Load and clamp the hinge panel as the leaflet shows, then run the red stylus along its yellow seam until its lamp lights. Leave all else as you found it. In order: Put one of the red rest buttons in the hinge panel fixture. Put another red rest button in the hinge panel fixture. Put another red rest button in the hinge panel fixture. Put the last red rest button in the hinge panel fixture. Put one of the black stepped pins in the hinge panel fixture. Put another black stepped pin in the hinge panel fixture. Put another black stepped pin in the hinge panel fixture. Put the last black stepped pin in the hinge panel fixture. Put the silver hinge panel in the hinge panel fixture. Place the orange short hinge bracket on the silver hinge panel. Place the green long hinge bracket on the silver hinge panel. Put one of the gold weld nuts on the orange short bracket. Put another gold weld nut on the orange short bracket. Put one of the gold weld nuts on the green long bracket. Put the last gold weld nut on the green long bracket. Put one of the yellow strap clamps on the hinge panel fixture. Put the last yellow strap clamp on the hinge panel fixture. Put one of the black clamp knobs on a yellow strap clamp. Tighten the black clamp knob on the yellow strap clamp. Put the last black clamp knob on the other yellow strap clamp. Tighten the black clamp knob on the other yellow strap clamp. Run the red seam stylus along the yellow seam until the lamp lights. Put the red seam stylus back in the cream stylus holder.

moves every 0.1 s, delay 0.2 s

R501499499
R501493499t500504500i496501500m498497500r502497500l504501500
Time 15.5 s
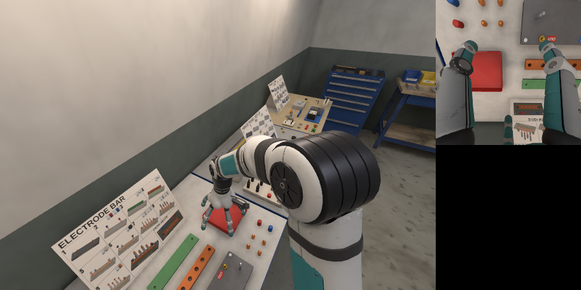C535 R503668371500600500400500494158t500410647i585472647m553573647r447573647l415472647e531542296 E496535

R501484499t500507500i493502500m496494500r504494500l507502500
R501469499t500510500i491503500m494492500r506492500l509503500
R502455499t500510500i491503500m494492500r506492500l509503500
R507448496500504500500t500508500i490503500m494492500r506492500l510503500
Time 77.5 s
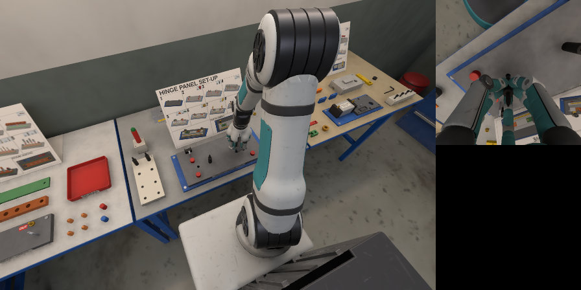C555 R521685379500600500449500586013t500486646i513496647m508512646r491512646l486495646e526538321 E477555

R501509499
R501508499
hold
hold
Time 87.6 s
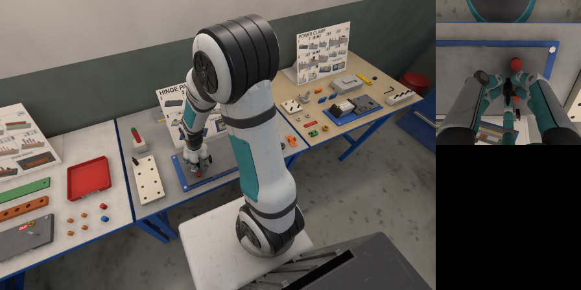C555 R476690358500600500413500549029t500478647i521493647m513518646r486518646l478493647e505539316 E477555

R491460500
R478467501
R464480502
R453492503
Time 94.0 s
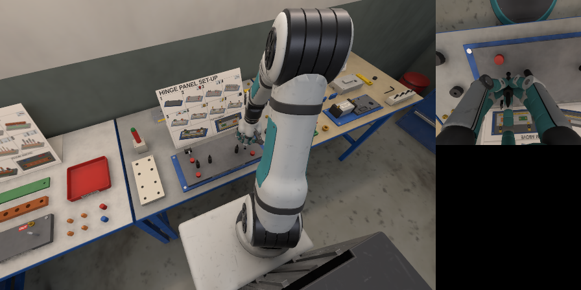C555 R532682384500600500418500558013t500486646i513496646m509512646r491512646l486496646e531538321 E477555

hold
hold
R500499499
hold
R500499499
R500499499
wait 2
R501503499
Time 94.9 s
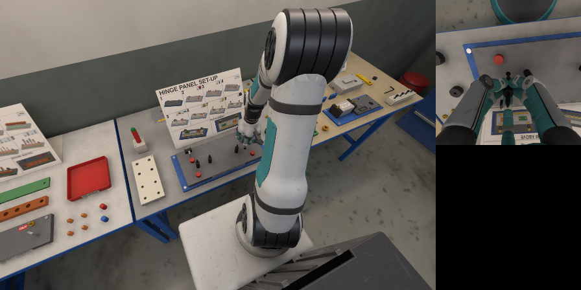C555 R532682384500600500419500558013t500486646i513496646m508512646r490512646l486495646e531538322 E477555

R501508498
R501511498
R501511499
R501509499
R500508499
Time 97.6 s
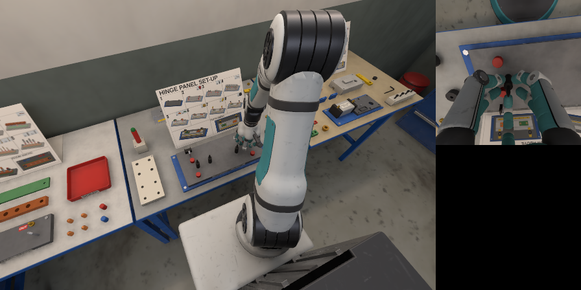C555 R532684383500600500419500558030t500477646i522493646m513519646r486519646l479493646e531540324 E477555

R500474499
R501487500
hold
hold
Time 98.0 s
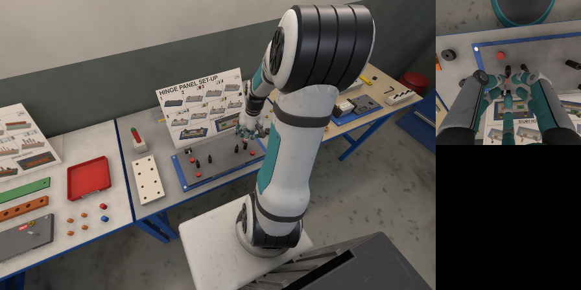C555 R532669384500600500419500558030t500477646i522493646m513519646r486519646l479493646e531534313 E477555

hold
hold
R500495499e500495500
R500487499e500487500
R501479499e500480499
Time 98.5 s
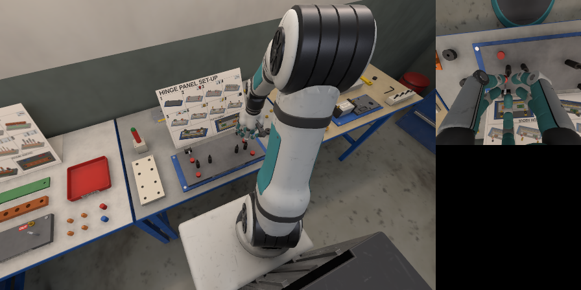C555 R532669384500600500419500558030t500477646i522493646m513519646r486519646l479493646e531534312 E477555

R501474499e500477497
R501473499e500477497
R500475500e500478498
R500479500e500480501
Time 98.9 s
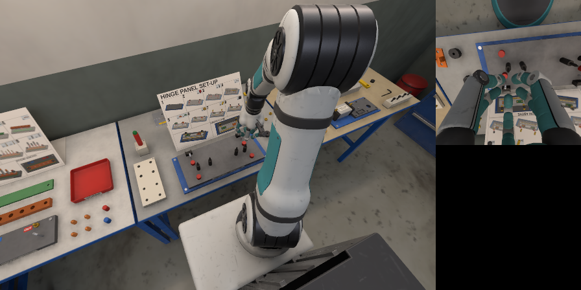C555 R532668383500600500419500558030t500477646i522493646m513519646r486519646l479493646e531534311 E477555

R501480500e500480501
R501480499e500480501
R501481499e500480501
R500486499e500481505
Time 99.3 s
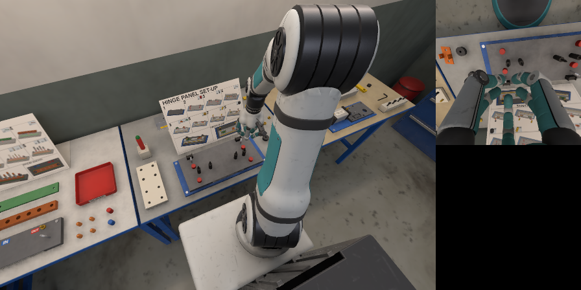C555 R532667384500600500419500558030t500477646i522493646m513519646r486519646l479493646e531533311 E477555

R501493499
hold
hold
R500498499
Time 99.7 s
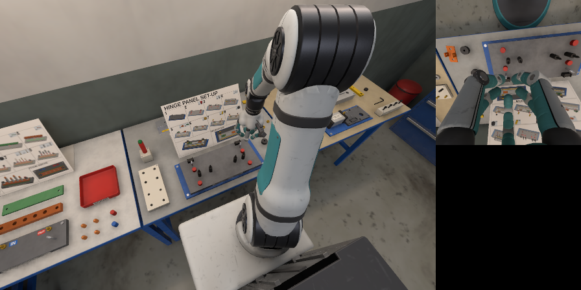C555 R532669384500600500419500558030t500477646i522493646m513519646r486519646l479493646e531534312 E477555

hold
hold
B506500500
B515500500
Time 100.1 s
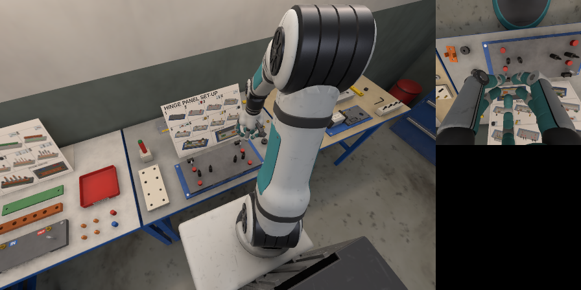C555 R532669384500600500419500558030t500477646i522493646m513519646r486519646l479493646e531534312 E477555

B526499500
B535499500
B542499500
B545499500
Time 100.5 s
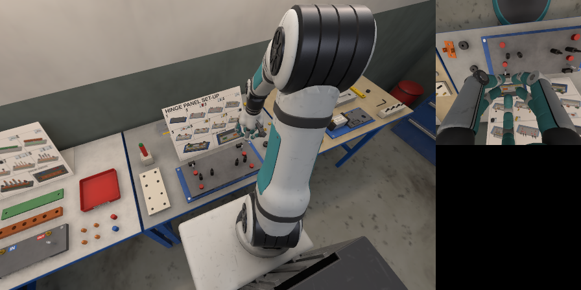C555 R532669384500600500419500558030t500477646i522493646m513519646r486519646l479493646e531534311 E477555

B547499500
B546499500
B542499500
B535499500
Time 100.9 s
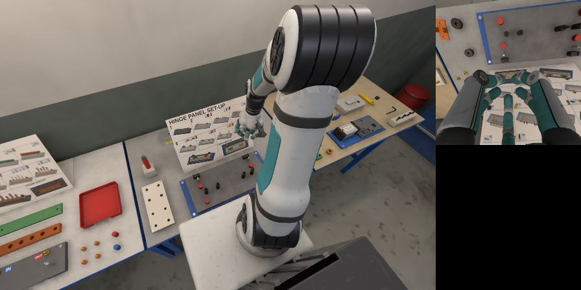C555 R532669383500600500419500558030t500477646i522493646m513519646r486519646l479493646e532534309 E477555

B526499500
B515499500
hold
hold
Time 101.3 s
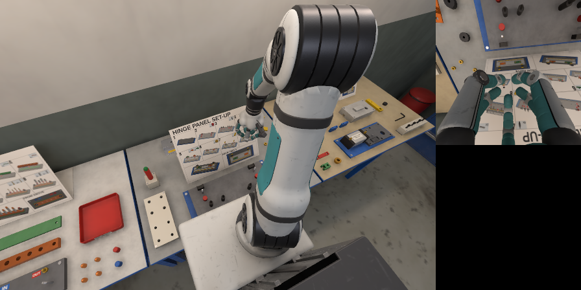C555 R533669383500600500419500558030t500477646i522493646m513519646r486519646l479493646e531534310 E477555

hold
hold
hold
hold
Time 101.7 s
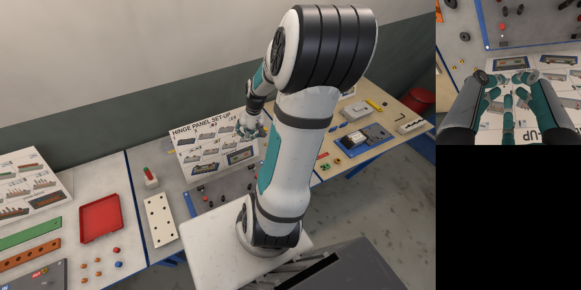C555 R532669384500600500419500558030t500477646i522493646m513519646r486519646l479493646e531534312 E477555

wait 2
Rt500498501i502499501m501501501r500501501l498499501
Rt500486505i513496504m508510505r493510505l484495505
Rt500467507i551483504m521529507r479529507l453485506
Rt500446502i572477493m529540503r471540503l423475490
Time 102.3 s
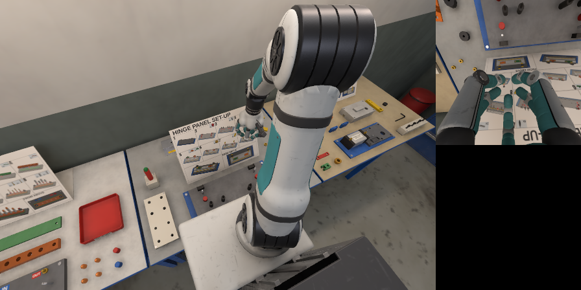C555 R532669384500600500419500558031t500477646i522493646m513519646r486519646l478493646e531534312 E477555

Rt500449496i569478483m531542496r469543496l427476478
Rt500466493m522529493r479529493
Rt500485495i519494488m512516494l481494487
Ri507497494l492498493
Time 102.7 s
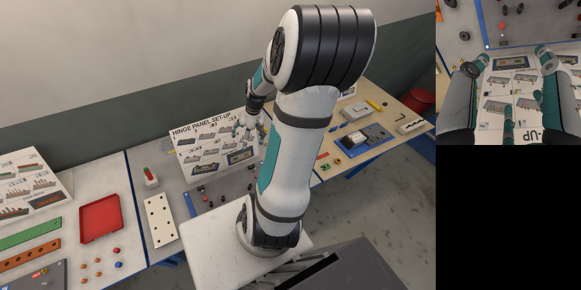C555 R532669384500600500419500558128t500425652i589471646m541557652r458557652l409470645e531534312 E477555

Ri504499496
Ri505498496
R499498500
R496494502500501500500i504499497
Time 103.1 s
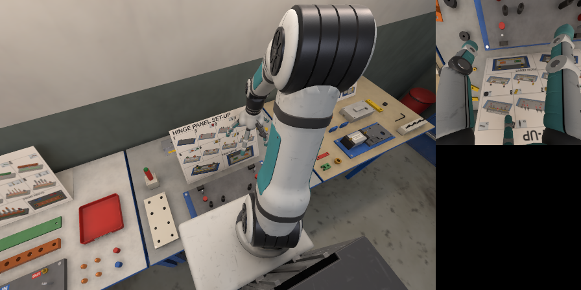C555 R532669384500600500419500558158t500410647i606465635m553572647r448572647l388464630e531534312 E477555

R491489505500502500500t500503500i505498495m498498500r502498500
R485482508500503500500t500507500m496495500r504495500
R479476511500505500500t500510500i503499497m495493500r505493500
R474473514500506500500t500510500m494492500r506492500
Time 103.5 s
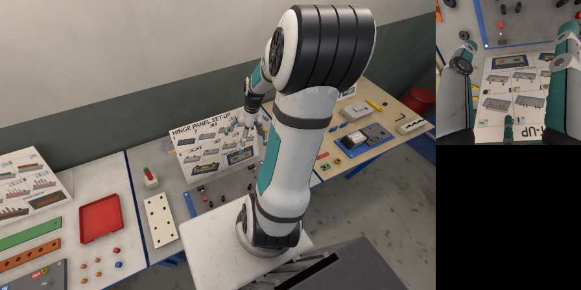C555 R530667385500600500419500559158t500410647i610464632m553572647r448572647l387464629e530534311 E477555

R471473516500506500500t500509500m494492500r506492500
R469477518500506501500t500507500m494492500r506491500
R468483518500507501500t500506500m494491500r506491500
R466490519500507500500t500505500m493491500r506491500
